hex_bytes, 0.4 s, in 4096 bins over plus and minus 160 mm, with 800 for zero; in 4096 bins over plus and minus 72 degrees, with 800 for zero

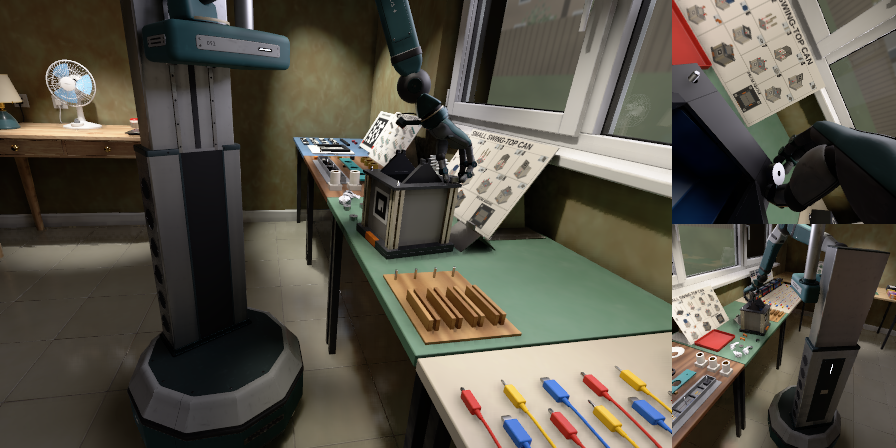R 300 192 844, 8 95 -31, 96 0 27, 24, tips 15 25 124, 24 65 125, 7 63 126. Base. Camera 1095, 2 36 93, 100 -5 0

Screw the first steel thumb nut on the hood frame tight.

80080080080281080DFFF82B98E7597E173B7B47F374D798800800800
